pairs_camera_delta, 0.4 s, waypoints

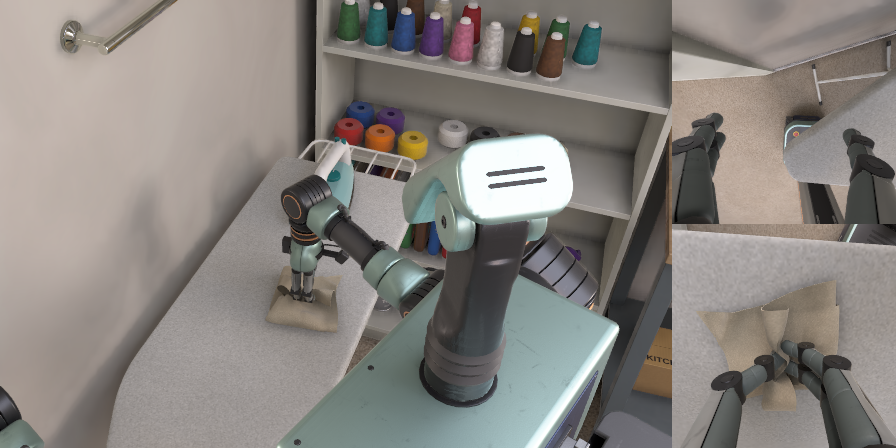R -59 136 1474, -3 77 64, -22 62 -76, 0, tips 0 -7 146, 12 5 147, -12 5 147. L -436 416 1050, -3 77 64, 62 -48 61, 126, tips 0 75 145, 12 -74 147, -12 -74 147. Camera 1962, 3 -77 -64

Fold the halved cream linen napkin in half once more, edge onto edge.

R: position x=+0 y=+0 z=+0 grip=+33 thumb thumb_x=+0 thumb_y=-21 thumb_z=+0 index index_x=+0 index_y=+22 index_z=+0 middle middle_x=+0 middle_y=+20 middle_z=+0 | L: position x=+0 y=+0 z=+0 rotation rx=+0.1 ry=+0.0 rz=+0.0
